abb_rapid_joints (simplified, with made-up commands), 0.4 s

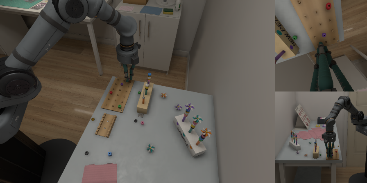R joints -12 -15 47 85 -14 56 103, 596 228 32, -1 0 -100, -100 2 1, 14. Torso joints 692. Base. Camera 536 -385 647, 12 63 -77, 99 -17 1
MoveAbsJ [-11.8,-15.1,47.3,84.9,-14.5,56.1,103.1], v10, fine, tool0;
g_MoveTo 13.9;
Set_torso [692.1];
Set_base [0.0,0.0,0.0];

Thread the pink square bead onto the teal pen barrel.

MoveAbsJ [-8.4,-12.4,40.9,78.5,-19.6,71.5,89.3], v300, fine, tool0;
g_MoveTo 0.0;
